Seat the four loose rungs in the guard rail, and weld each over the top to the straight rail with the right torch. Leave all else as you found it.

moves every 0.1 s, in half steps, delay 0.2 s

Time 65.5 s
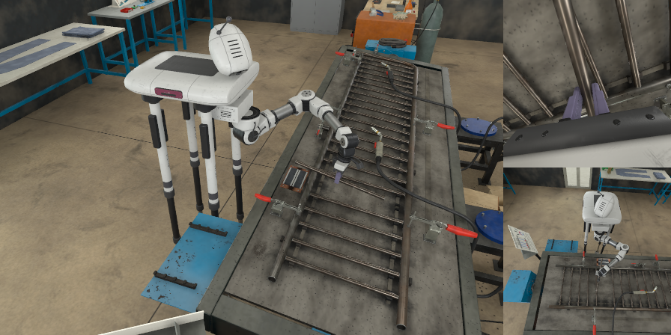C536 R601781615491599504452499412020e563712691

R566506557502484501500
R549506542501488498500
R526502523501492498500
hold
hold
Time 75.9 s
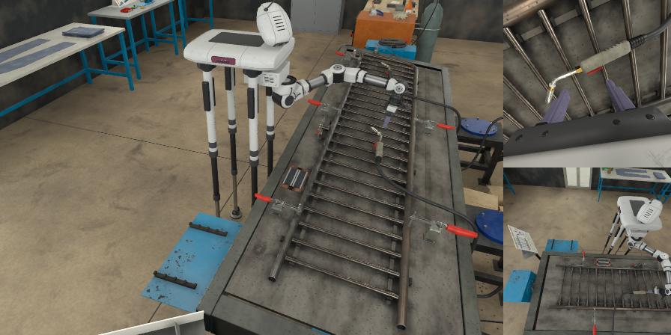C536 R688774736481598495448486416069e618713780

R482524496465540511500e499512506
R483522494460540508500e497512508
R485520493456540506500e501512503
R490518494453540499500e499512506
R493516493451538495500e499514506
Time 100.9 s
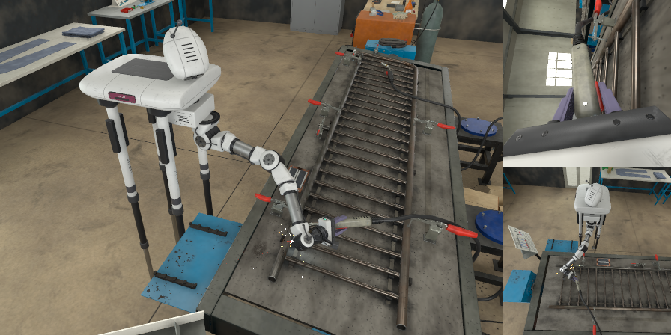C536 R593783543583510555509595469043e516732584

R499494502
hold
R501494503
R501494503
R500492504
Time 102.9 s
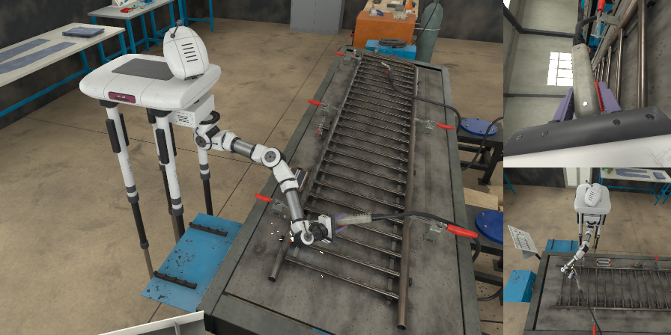C536 R594781546583509555510595470043e517730586

hold
R497492501
hold
R497492501
hold
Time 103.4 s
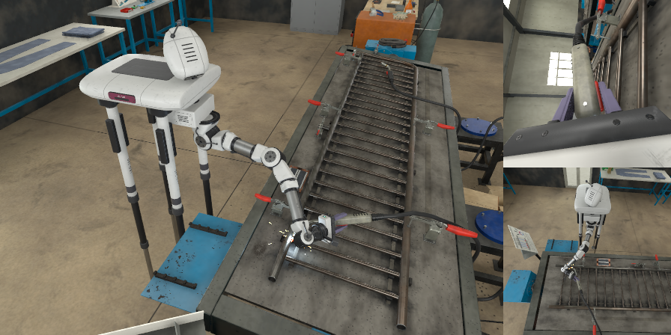C536 R593781546583509555510595470043e517730586

hold
hold
hold
hold
R499496502501500494500
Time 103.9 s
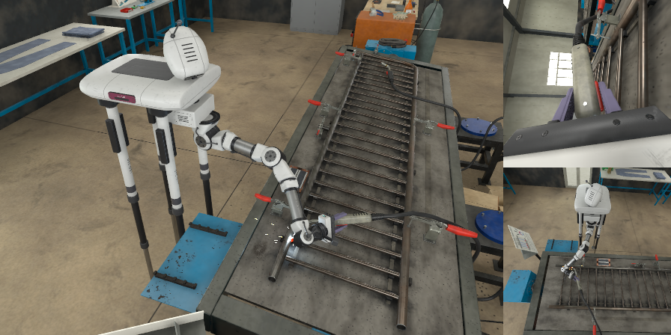C536 R593781546583509555510595470043e517730587

R500496504
hold
R501494503
R501496503
R500496504
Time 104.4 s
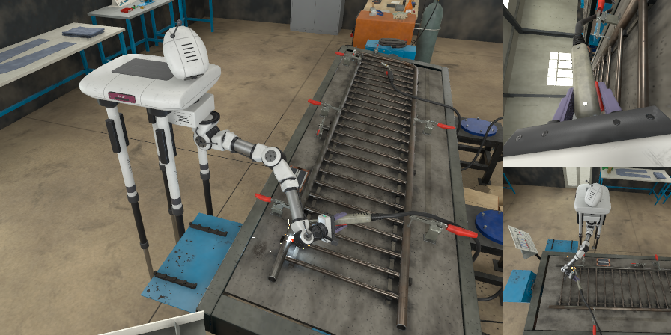C536 R593781546583509555510595470043e518730587

R500496504
hold
R501496503
R500496504
R500496504
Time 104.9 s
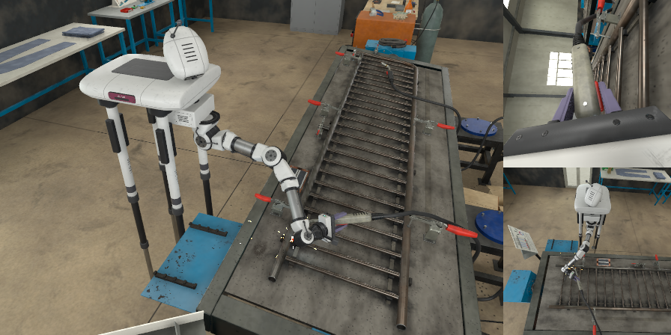C536 R594781547583509555510595470043e518730587

R499496502
R499498502
R499498502
hold
R499496502
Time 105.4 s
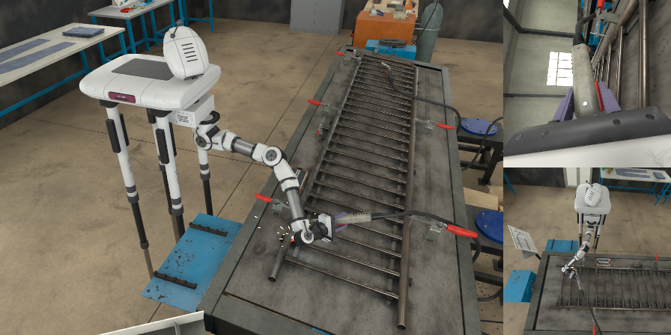C536 R594782548583509555510595470043e518730588

R499498502
R499498502
R499498502
R499498502
hold
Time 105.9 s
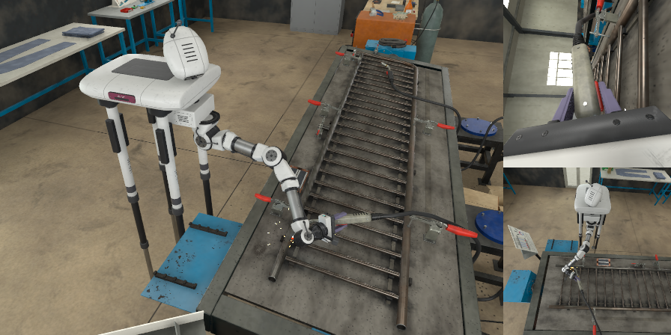C536 R594783548583509555510595470043e518730588

R498498499
R498498499
hold
R497496501
hold
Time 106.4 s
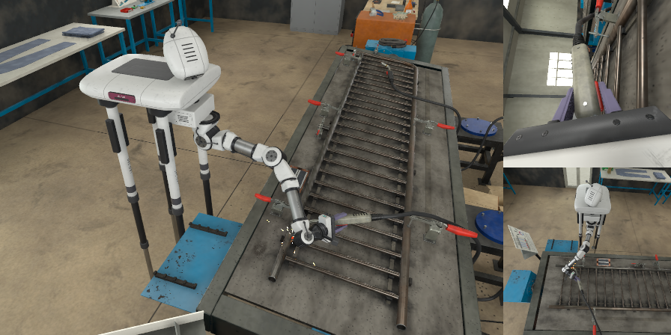C536 R594784548583509555510595470043e518731588

hold
hold
hold
R528464512
R559432522501498494500
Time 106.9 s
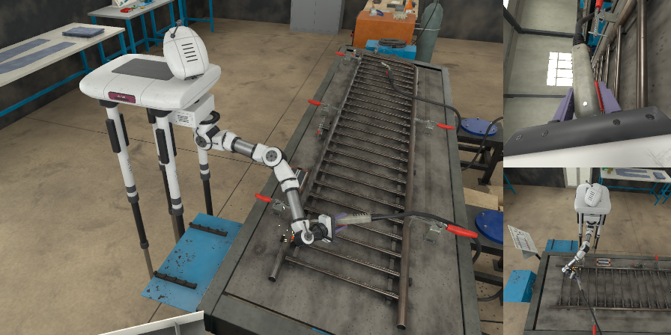C536 R594784548583509555510595470043e518731588

R576412533
R572418535
R570426547
R566438564e520474552
R562448583e525480567
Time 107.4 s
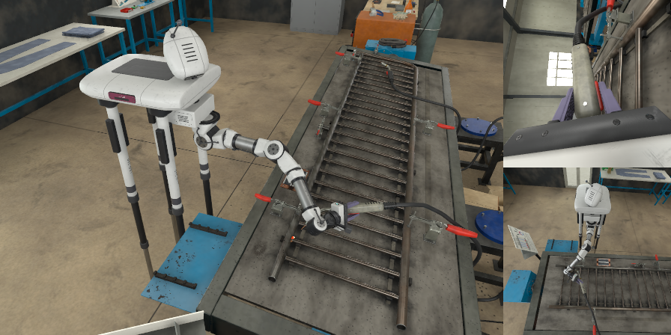C536 R610768555583510555509595470043e522722595

R560458593e521480569
R557464594e517482564
R556460593
R556460593
R556462593
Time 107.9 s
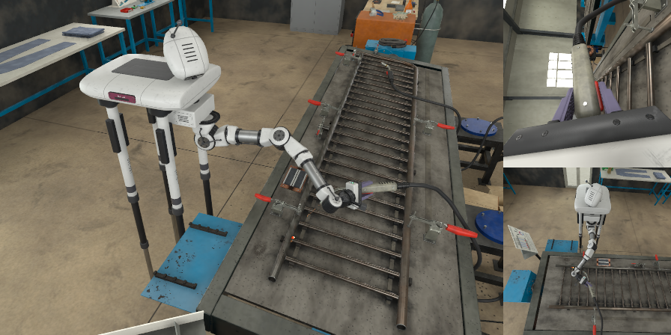C536 R627757577583510555508595470043e527715613

R555462594
R544472588
R501508552
R453548511
R429572482
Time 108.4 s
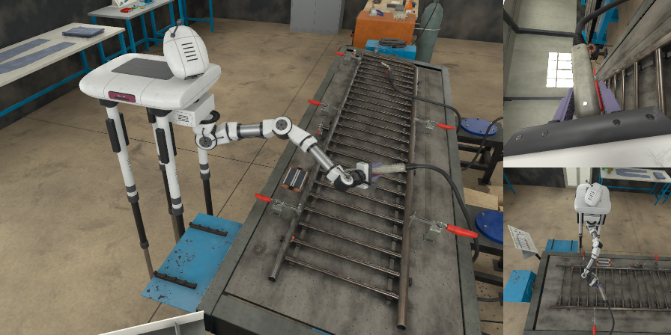C536 R639752601583510555508595470043e529712626

R425574477
R423574476
R425576477
R429570478
R439558481
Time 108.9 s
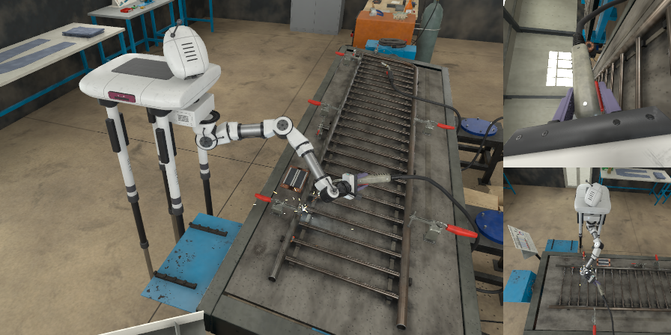C536 R622771596583510555509595470043e530717626

R463532491
R485510502
hold
R498494503
hold
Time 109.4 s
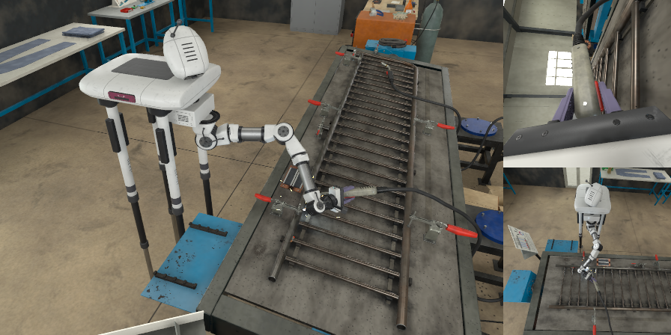C536 R612783594583510555509595470043e530721625

hold
hold
hold
hold
hold
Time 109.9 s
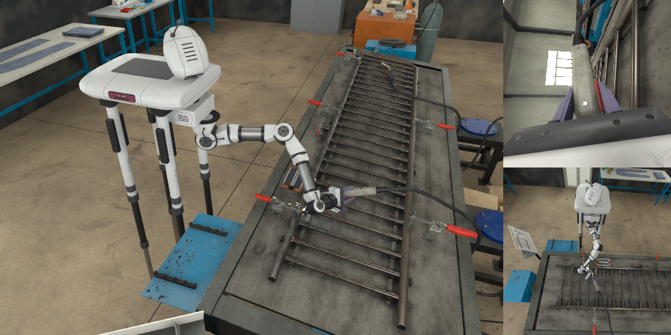C536 R612783594583510555509595470043e530721625

hold
R499492502501500491500
hold
R501494503
R499494502
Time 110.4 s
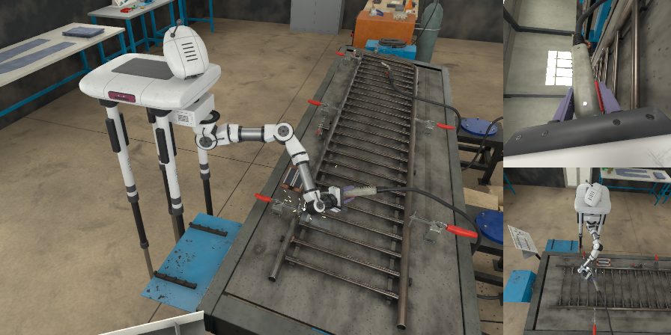C536 R612783594583509555509595470043e531721625

R498494503
hold
hold
R499494502
R501494503
